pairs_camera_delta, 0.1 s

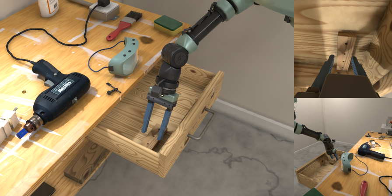R 17 103 1008, -25 91 33, 86 37 -37, 44. Camera 1522, 2 -73 -68

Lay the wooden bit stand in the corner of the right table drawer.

position x=-19 y=-7 z=+1 rotation rx=+4.0 ry=+1.8 rz=-1.8 grip=-40
